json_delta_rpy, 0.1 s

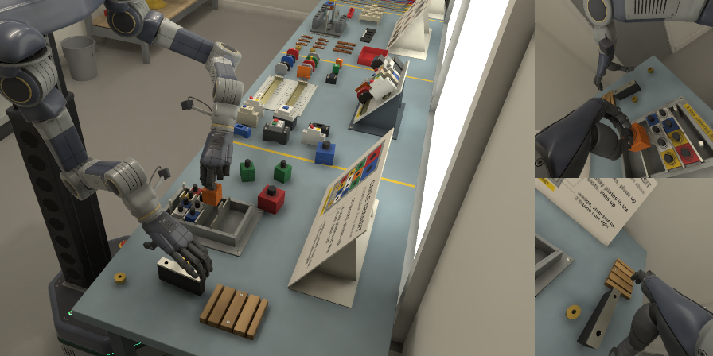R 480 -314 97, -1 -9 -100, 100 -10 0, 96, tips 15 -36 106, 21 130 107, 4 130 108, -12 131 105, -31 124 85. L 463 -76 153, 0 0 -100, -13 99 0, 10, tips 15 -34 124, 24 -60 125, 6 -59 125, -10 -43 56, -22 -42 51. Base. Camera 877 -953 960, -22 74 -63, 95 32 5

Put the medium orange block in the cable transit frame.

{"left": {"position": {"x": 0.3, "y": 0.7, "z": -1.3}, "rotation": {"roll": -0.6, "pitch": 0.1, "yaw": 0.0}, "grip": 0.00}}
